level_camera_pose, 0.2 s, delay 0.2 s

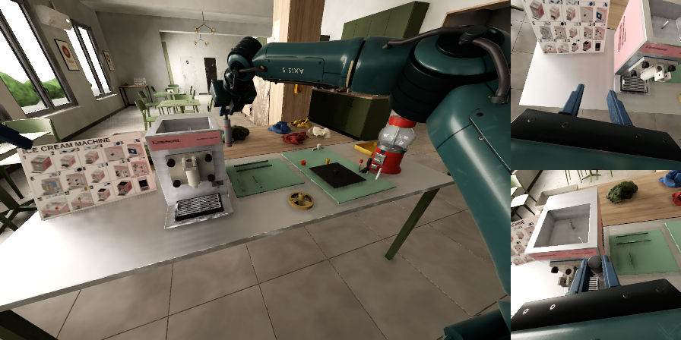R -92 109 556, -36 62 70, 89 0 45, 22. L -471 118 303, -13 77 63, 98 0 20, 43. Base. Camera 530, 0 50 86, 100 0 0
R477527389464562570589500545022 L382529326487577563598500520043 B500500500

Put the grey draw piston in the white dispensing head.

R477527389464561570589500545000 B480550553
